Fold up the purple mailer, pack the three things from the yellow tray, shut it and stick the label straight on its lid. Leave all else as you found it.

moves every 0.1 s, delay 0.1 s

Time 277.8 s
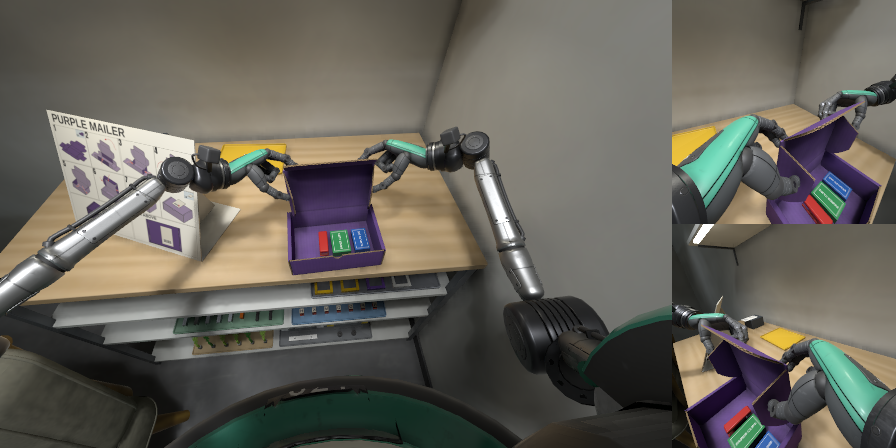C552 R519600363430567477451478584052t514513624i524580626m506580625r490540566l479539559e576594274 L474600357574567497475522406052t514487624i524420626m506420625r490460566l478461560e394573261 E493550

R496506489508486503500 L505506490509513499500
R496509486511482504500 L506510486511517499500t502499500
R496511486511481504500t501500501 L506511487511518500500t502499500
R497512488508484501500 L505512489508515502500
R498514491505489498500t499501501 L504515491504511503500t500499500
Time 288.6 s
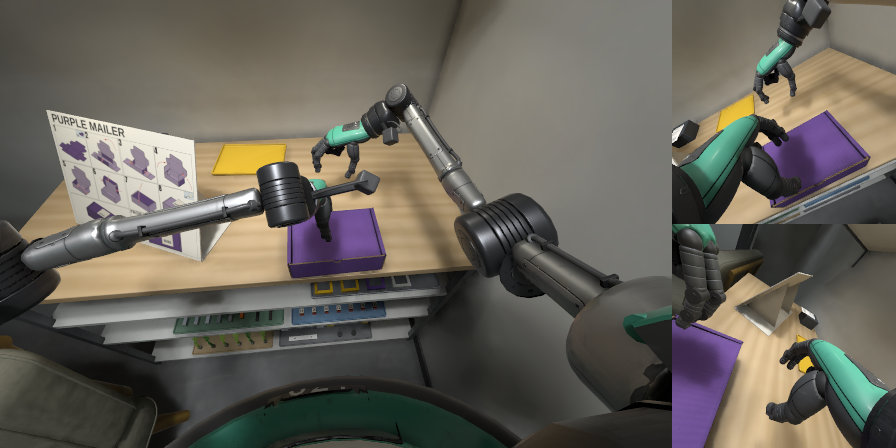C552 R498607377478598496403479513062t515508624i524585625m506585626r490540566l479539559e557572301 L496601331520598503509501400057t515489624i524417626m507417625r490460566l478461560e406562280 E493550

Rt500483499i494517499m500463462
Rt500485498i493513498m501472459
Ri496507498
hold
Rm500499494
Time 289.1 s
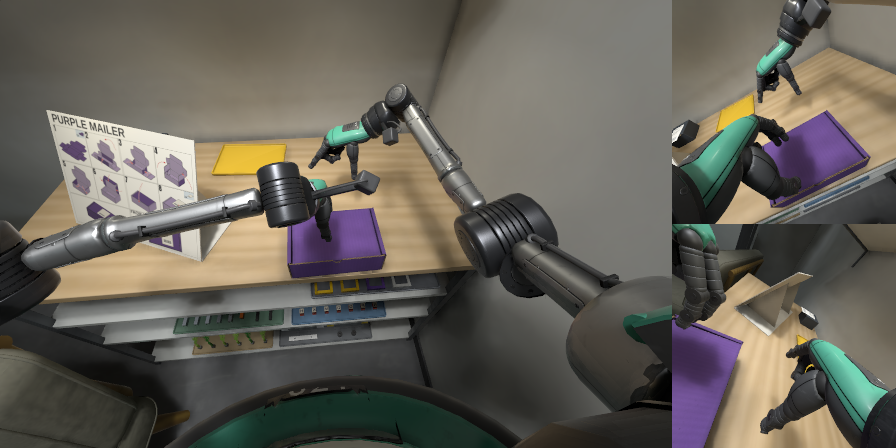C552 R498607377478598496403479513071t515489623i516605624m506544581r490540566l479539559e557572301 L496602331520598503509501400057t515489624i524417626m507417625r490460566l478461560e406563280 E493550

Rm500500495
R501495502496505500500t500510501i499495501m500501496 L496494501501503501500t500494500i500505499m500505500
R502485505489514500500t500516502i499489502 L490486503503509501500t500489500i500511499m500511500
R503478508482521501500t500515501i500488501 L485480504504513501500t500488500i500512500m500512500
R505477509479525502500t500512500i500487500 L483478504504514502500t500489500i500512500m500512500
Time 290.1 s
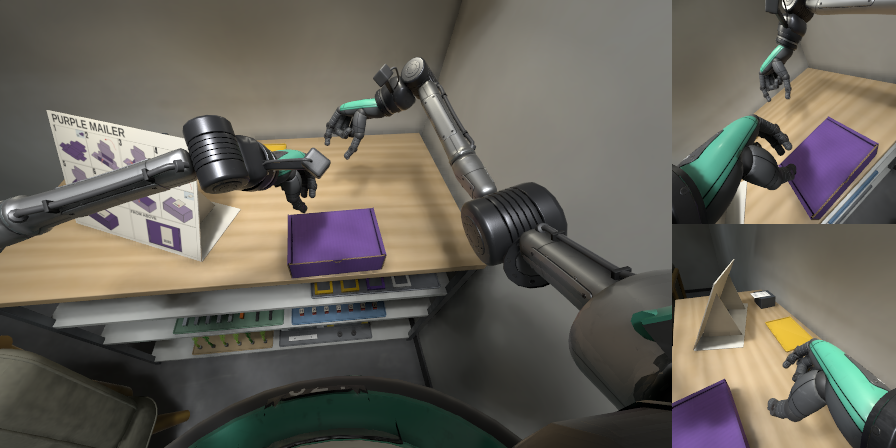C552 R502592382458584465434498575031t515516625i515580626m506544574r490540566l479539559e559569303 L485587334517598506477510403020t515470625i524436625m507436625r490460566l478461560e392553273 E493550

R512482508469538511500t500501499i500496499 L483479504503514502500t500498500i500501500m500501500l501500500
R513483507469539512500t501513497i502485497m500500498r500500498l500501498 L484479505503514501500t500496499i500503499m500502499
R513483506469540514500t500502500i500497500m499500500r500500501l501500500 L484479504504514501500t501492498i499505499m499503499r500500497l500500498e489486488
R513484505469540515500t501506499i501494499m500500499r499500500 L484478504504514502500t500501500i500499500m500499500r500500501l500500501e490487489
R514484505470539517500t501516496i502485496m500500498r500500498l500500499 L484478504504514502500i500498501r500500501l500500501e492488491
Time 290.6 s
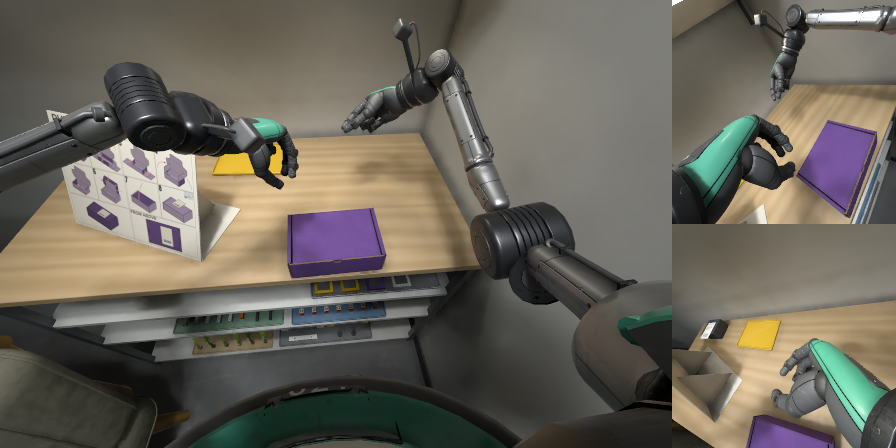C552 R507581387418549471494542590010t515529623i516564624m506544573r490540565l479539558e563575299 L476575336516598509452516414011t515466623i524440625m506439624r490460565l479461559e385546266 E493550

R514484505471538518500t500501500i500499500m500500501r500500501l500500501 L484478504504514502500m500498501
R515485505472537519500t499494502i498507502r500500501l500500501e502510491 L484478504504513502500
R515483506474535519500i498512503e504506493 L483478505503513501500
R515484506476533519500e500505495 L484479504503514501500
R516485506478531519500t500498500e503503498 L488484503503511501500
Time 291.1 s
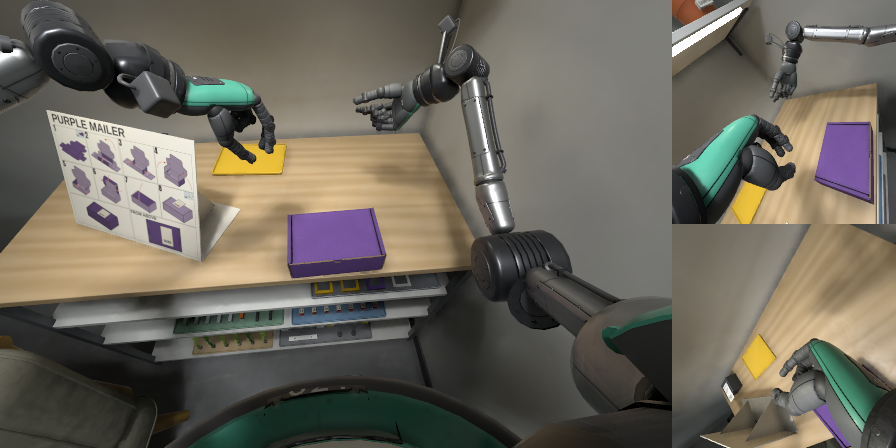C552 R515571392403515520523585547012t515528624i515566625m506544574r490540566l479539560e564581294 L467563339516598512432520430016t515469624i524438626m506438625r490460566l479461560e381540261 E493550

R516483508480528519500e502499500 L494491502502505501500
R517484509482525518500
R518484509484522516500
R513487507489516511500
R506494503495508505500
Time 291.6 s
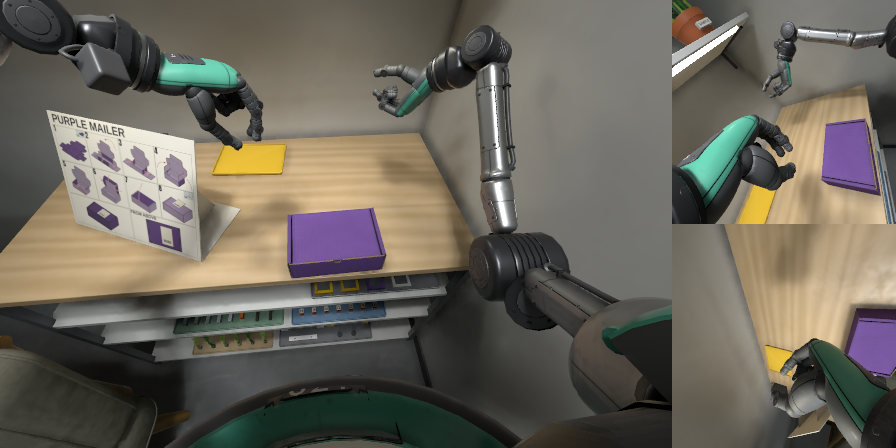C552 R525562397423501563504600504015t515526624i515568625m506544574r490540566l479539560e563581294 L464559340516598513425521438016t515469624i524438626m506438625r490460566l479461560e381540261 E493550

hold
R500500500
hold
B501501503
B505506512
B511513525
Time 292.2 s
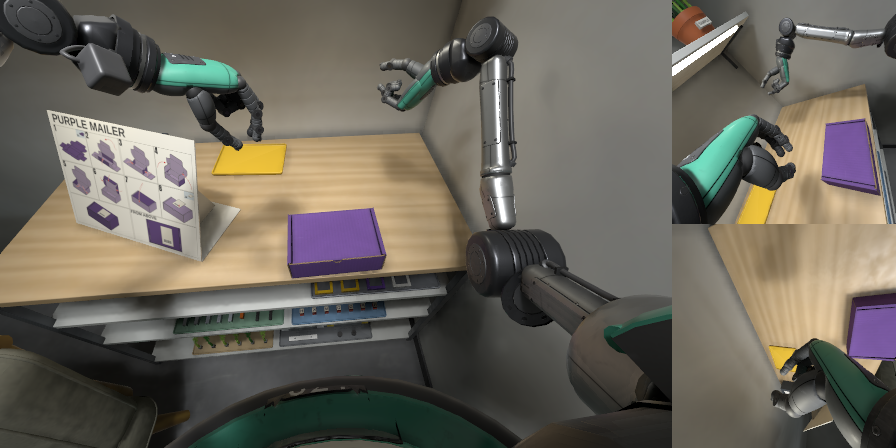C552 R526560399427500569500600500015t515526624i515568625m506544574r490540566l479539560e562580295 L464559340516598513425521438016t515469624i524438626m506438625r490460566l479461560e381540261 E493550

B516520538
B520526550
B524531559
B526535566
B528538572
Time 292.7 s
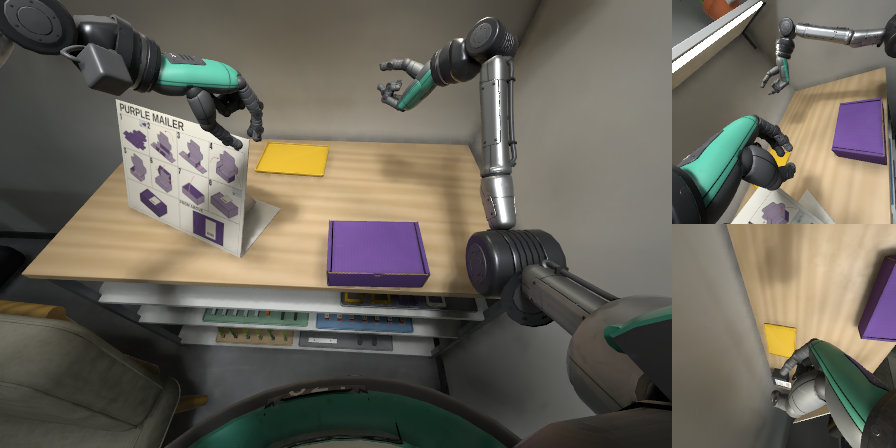C552 R526560399427500569500600500015t515526624i515568625m506544574r490540566l479539560e562580295 L464559340516598513425520437016t515469624i524438626m506438625r490460566l479461560e381540261 E493550

B529540575
B529540575
B528538572
B526535567
B524532560
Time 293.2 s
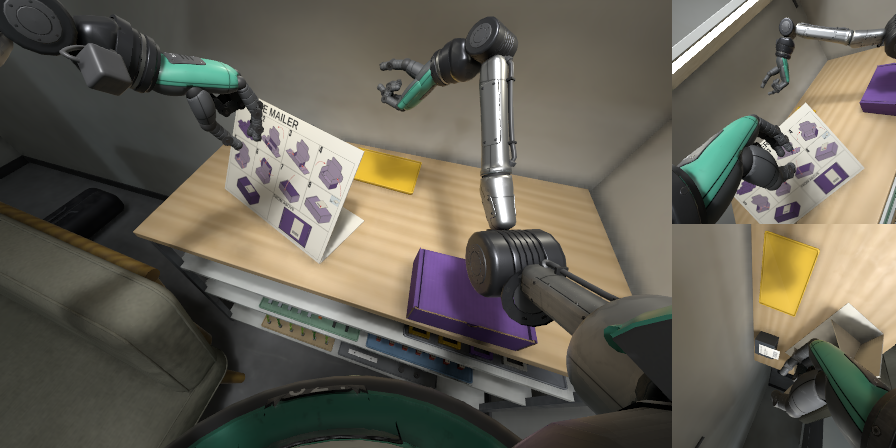C552 R526560399427501569500600500015t515526624i515568625m506544574r490540566l479539560e563580294 L464559340516598513425521437016t515469624i524438626m506438625r490460566l479461560e381540260 E493550

B521527552
B516521541
B511514528
B506507515
hold
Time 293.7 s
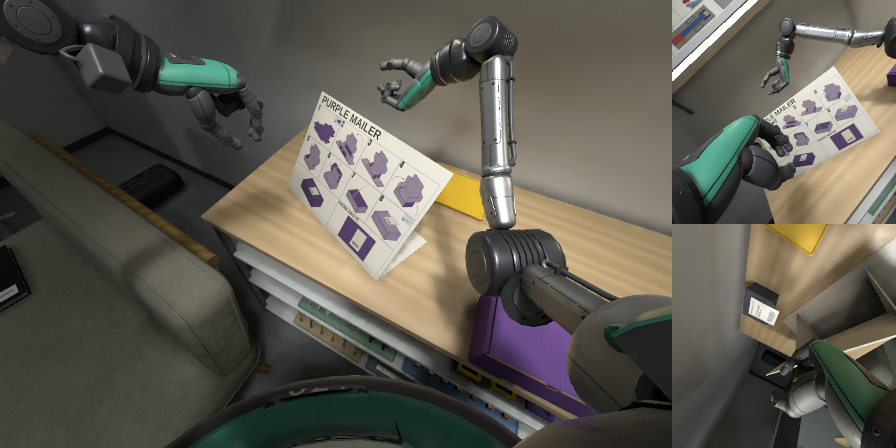C552 R526560399427501569501600500015t515526624i515568625m506544574r490540566l479539560e563580294 L464559340516598513425521437016t515469624i524438626m506438625r490460566l479461560e382540260 E493550

hold
hold
hold
hold
R510500508498500501500
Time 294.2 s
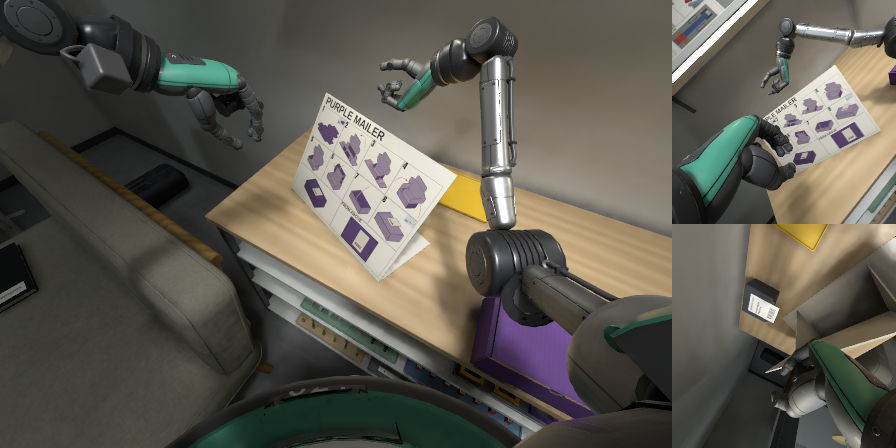C552 R526560399427500569500600500015t515526624i515568625m506544574r490540566l479539560e562580295 L464559340516598513425521438016t515469624i524438626m506438625r490460566l479461560e380540261 E493550

R524500515497499502500
R529501516496499502500
R527502513496499503500
R524503509496500503500
R520504506496500502500
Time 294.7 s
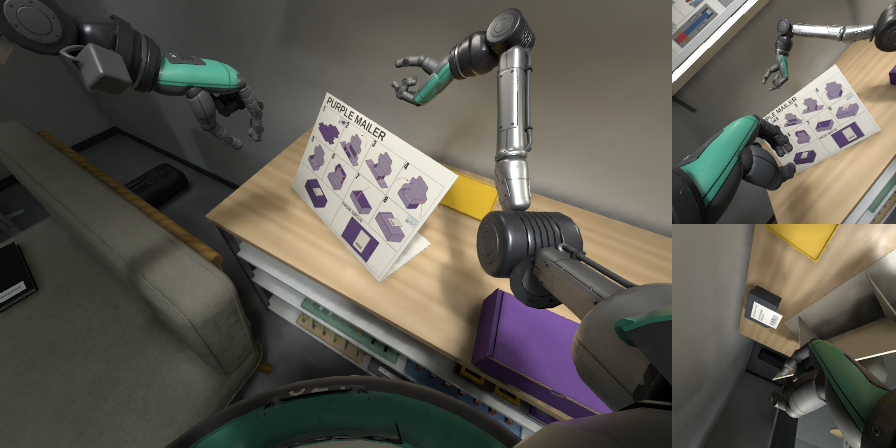C552 R537561405426501568497600494015t515526624i515568625m506544574r490540566l479539560e565574299 L464559340516598513425521438016t515469624i524438626m506438625r490460566l479461560e381540261 E493550

R518505504496499502500
R517505502497499502500
R511504500498500501500
R504501500
hold
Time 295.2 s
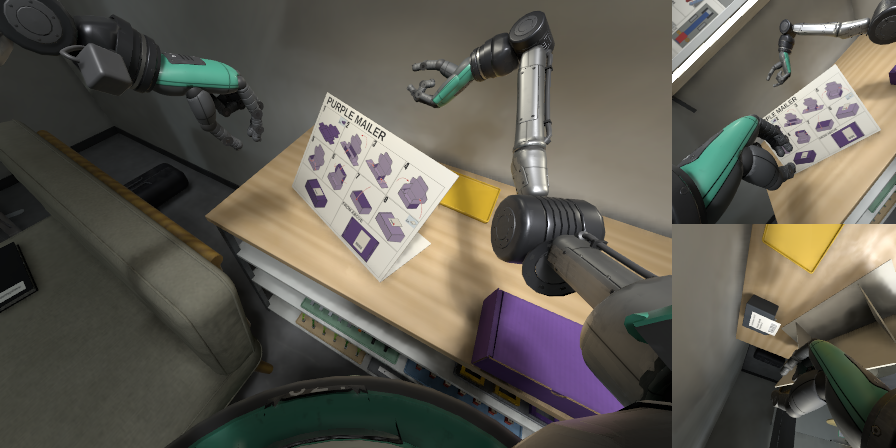C552 R546564407426503567493599488015t515526624i515568625m506544574r490540566l479539560e569570301 L464559340516598513425521437016t515469624i524438626m506438625r490460566l479461560e381540261 E493550

hold
hold
hold
R501500499
hold
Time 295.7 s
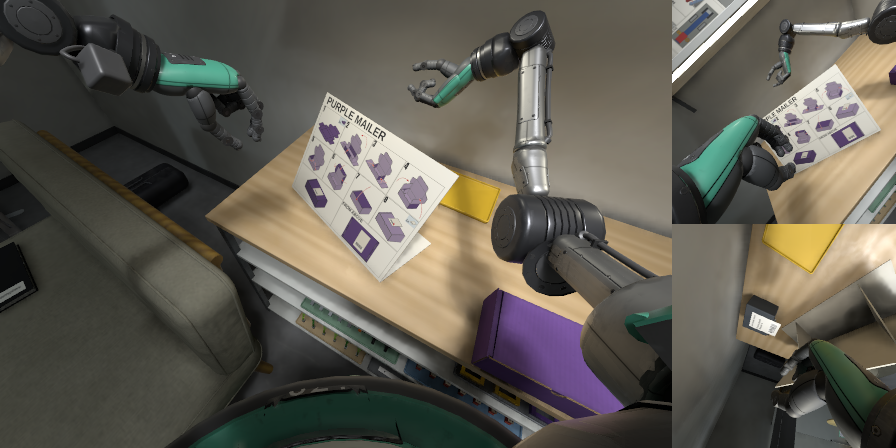C552 R546564407426503567493599488015t515526624i515568625m506544574r490540566l479539560e569570301 L464559340516598513425521437016t515469624i524438626m506438625r490460566l479461560e381540261 E493550

R501500499
hold
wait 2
Re508499499
R500499500e519497497
Re525494495
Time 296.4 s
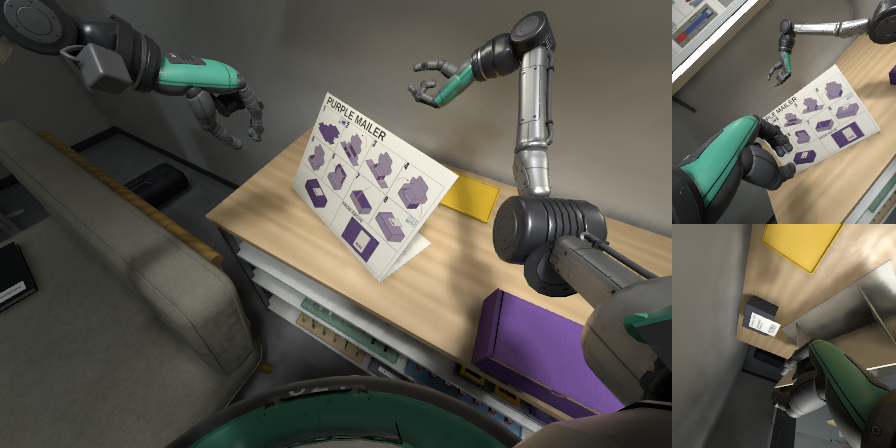C552 R546564407426503567493599488015t515526624i515568625m506544574r490540566l479539560e571570300 L464559340516598513425521437016t515469624i524438626m506438625r490460566l479461560e381540261 E493550

Re527492495
R501499500e527489495
Re525488495
Re523485495
Re522484495
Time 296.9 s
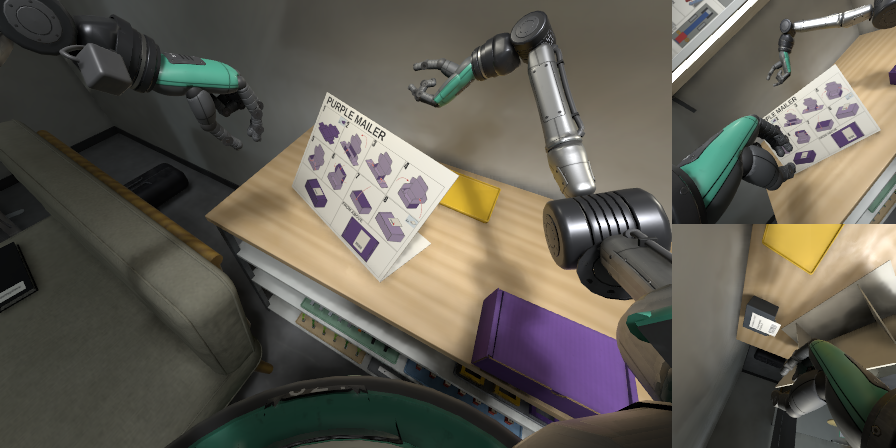C552 R546563407426503567493599488015t515526624i515568625m506544574r490540566l479539560e584565298 L464559340516598513425521437016t515469624i524438626m506438625r490460566l479461560e381540261 E493550

Re520483496
R501500499e518482496
Re516481497
R501498500e514480497
Re511481498
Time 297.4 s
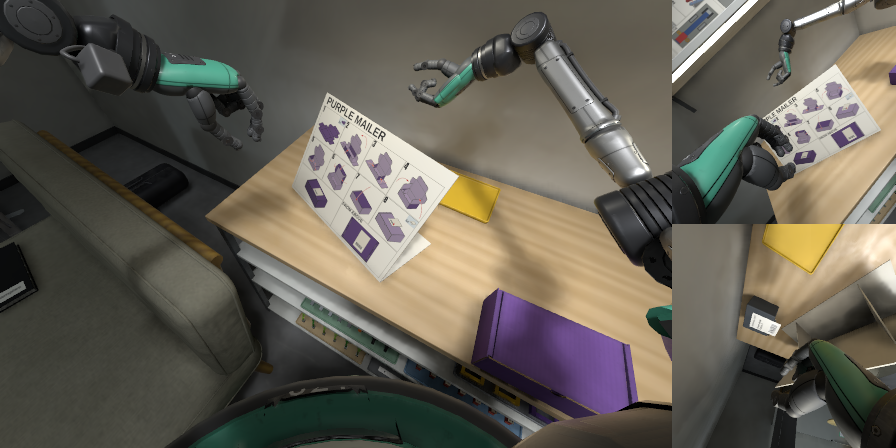C552 R546564407426503567493599488015t515526624i515568625m506544574r490540566l479539560e595555296 L464559340516598513425521438016t515469624i524438626m506438625r490460566l479461560e381540261 E493550

Re510480498
Re509480498
Re506484499
hold
hold
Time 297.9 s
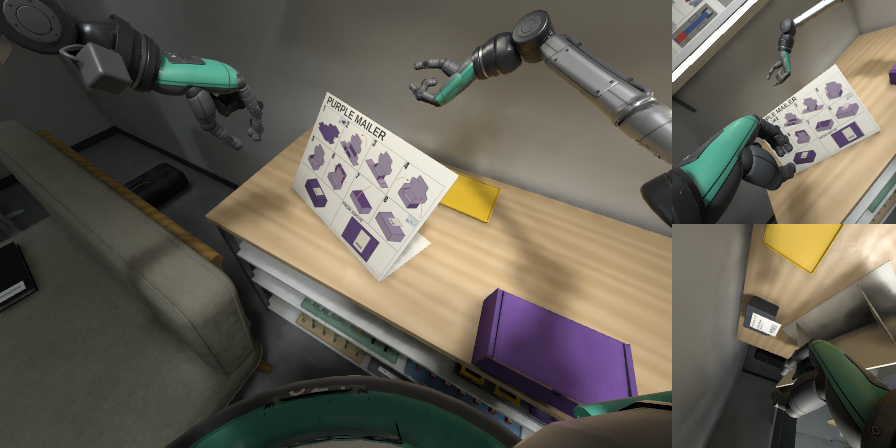C552 R547564407426503567493599487015t515526624i515568625m506544574r490540566l479539560e600545295 L464559340516598513425521437016t515469624i524438626m506438625r490460566l479461560e381540261 E493550

hold
hold
R500501500 L500500500
R500504500e499508500 L500504500e501509502
R500510500e499519501 L500510500e502520503
R500517500e499527501 L500517500e502528504
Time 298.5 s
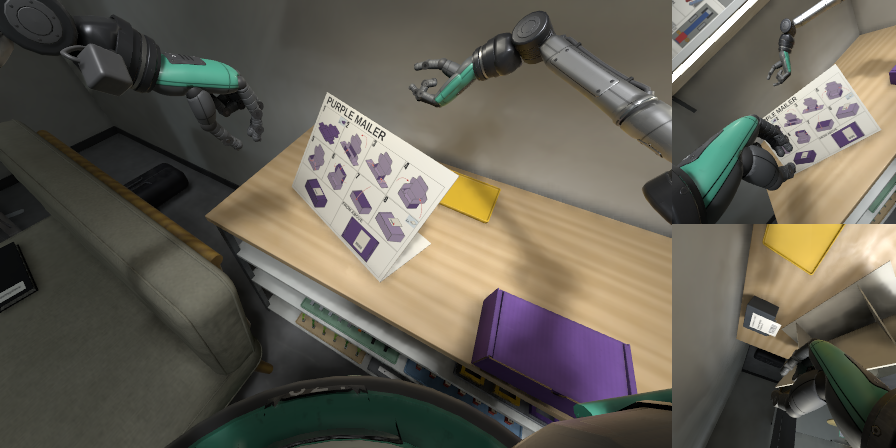C552 R547564407426503567493599487015t515526624i515568625m506544574r490540566l479539560e600546295 L464559340516598513425521438016t515469624i524438626m506438625r490460566l479461560e381540261 E493550

R500522501e499530501 L500521501e501531504
R500525501e499532501 L500524501e501532504
R500524500e500531501 L501524500499500500500e501531504
R500521500e501528501 L501521500e500527504
R500519500e501526502 L500519499e500526504
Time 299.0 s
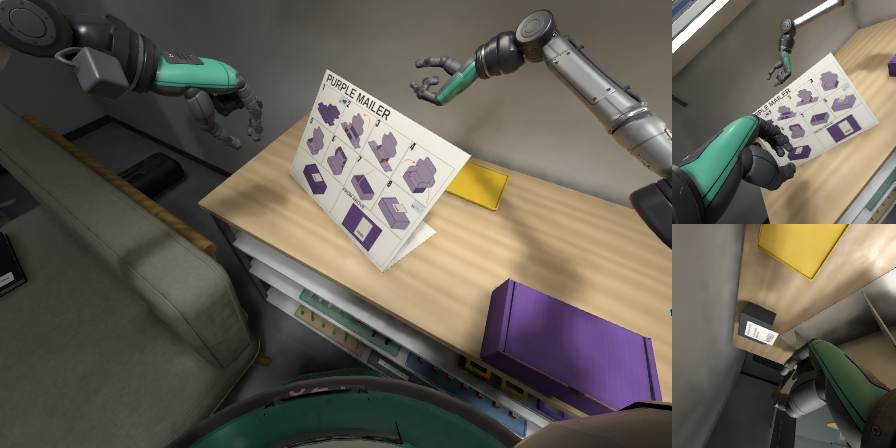C554 R547566404426504567493599487015t515526624i515568625m506544574r490540566l479539560e600551293 L464561337516598513425520437016t515469624i524438626m506438625r490460566l479461560e382546260 E493550

R500520500e501527502 L499520499e499527503
R500520500500500500500e501527502 L500521500e500527504
R500520500e501526502 L500519501e500525505
R500518500e502525502 L500517500e499524505
R500520500e502527502 L500520499e499526504
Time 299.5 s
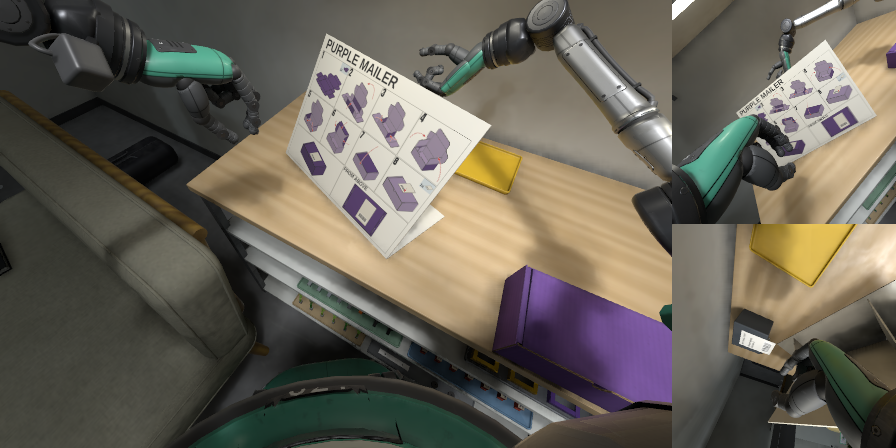C556 R548565400426504567493599487015t515526624i515568625m506544574r490540566l479539560e601553289 L465560333516598512425520437016t515469624i524438626m506438625r490460566l479461560e382548258 E493550

R500521500e502528502 L500522500e499528505
R499520500e502528502 L500521500e500528506
R500521500e502529502 L500521500e500528506
R500520500e501529503 L500520500e499527506
R500519499e501529503 L500520500e500528506
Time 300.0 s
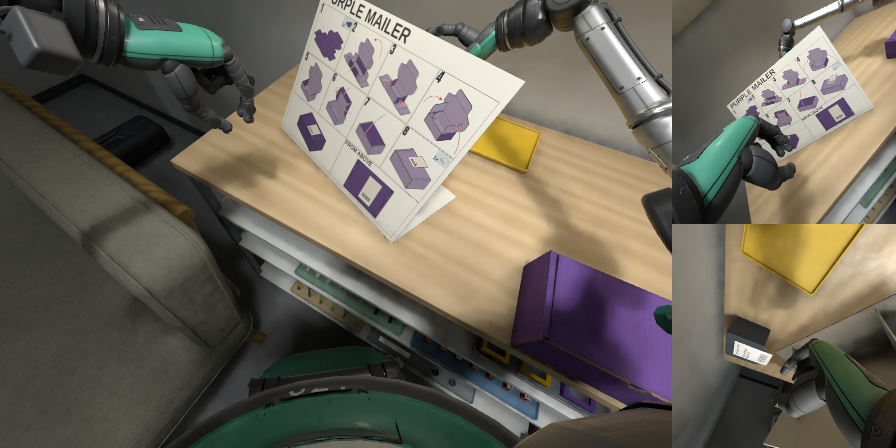C559 R548563394426504567493599487015t515526624i515568625m506544574r490540566l479539560e603555285 L466558328516598512425520437016t515469624i524438626m506438625r490460566l479461560e383550255 E493550

R500518499e501528503 L501518499e500527506
R500517499e501528503 L501517498e500526507
R500513499e501527504 L500513499e500526509
R500507500e500524504 L500509499e501523509
R500500500501500500500e498514503 L500503499501500500500e502514506
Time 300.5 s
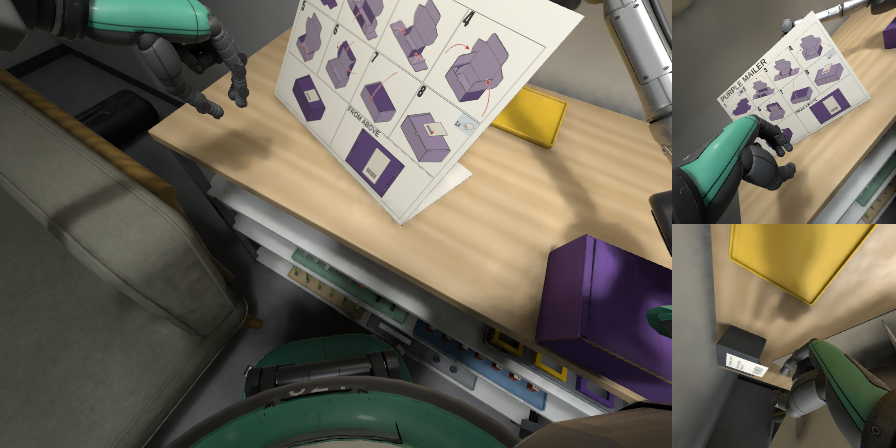C563 R549559388426504567493599487015t515526624i515568625m506544574r490540566l479539560e604557280 L467553321516598512425520437016t515469624i524438626m506438625r490460566l479461560e383550253 E493550

L500499499
hold
hold
hold
hold
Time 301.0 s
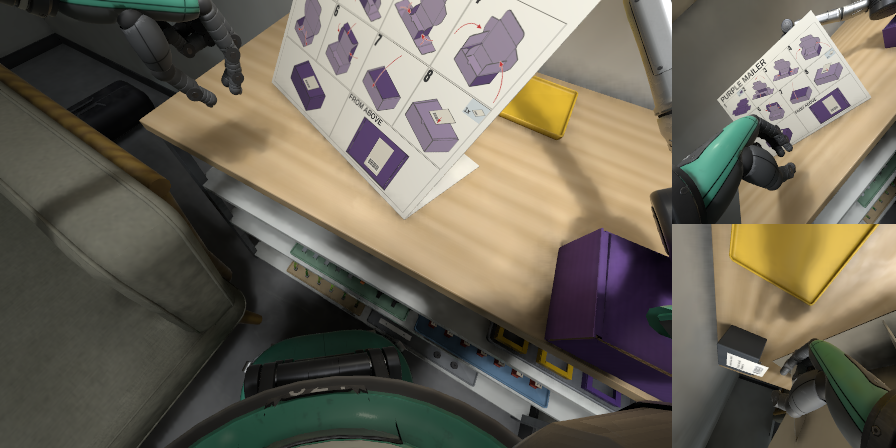C563 R550555386426503567493599488015t515526624i515568625m506544574r490540566l479539560e604557280 L467551320516598513425521438016t515469624i524438626m506438625r490460566l479461560e384551253 E493549

R499501500e505494498
Re511485497
R500499499e513480496
Re511480496
R501500500e510480497
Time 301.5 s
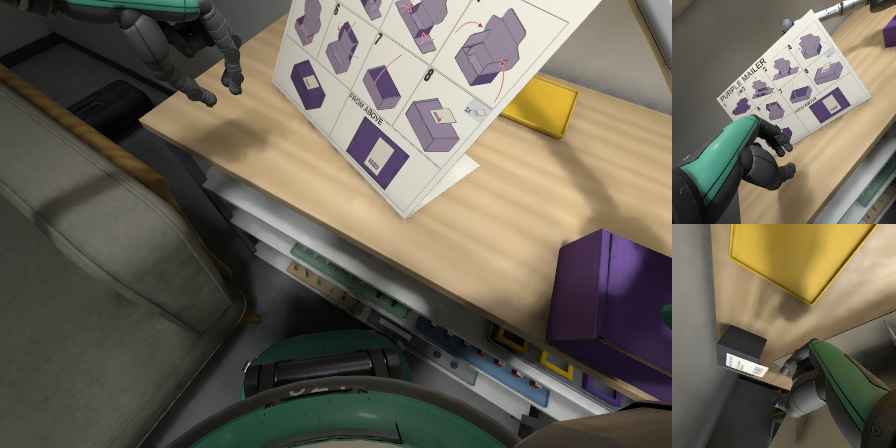C563 R549555386426503567493599488015t515526624i515568625m506544574r490540566l479539560e607551279 L467551320516598513425521438016t515469624i524438626m506438625r490460566l479461560e384551253 E493550

Re509481497
Re507482498
Re505482498
Re504483498
Re504483498
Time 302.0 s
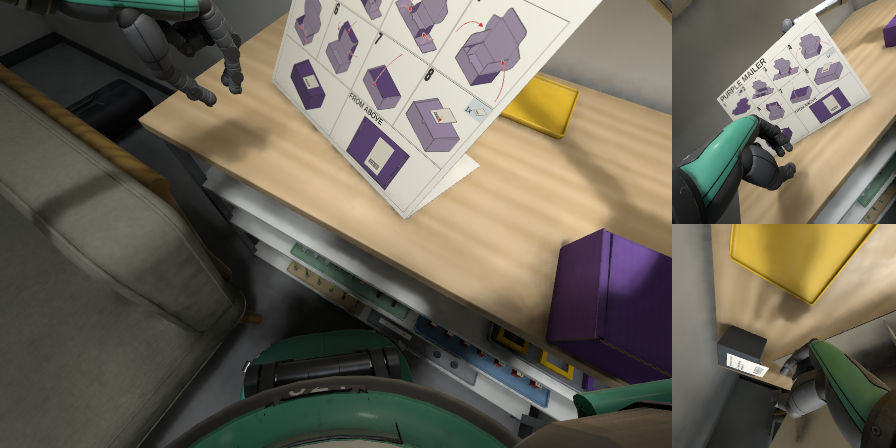C563 R549556386426503567493599488015t515526624i515568625m506544574r490540566l479539560e612541277 L467551320516598513425521438016t515469624i524438626m506438625r490460566l479461560e384551253 E493550

hold
R500500500 L500500500
hold
hold
hold
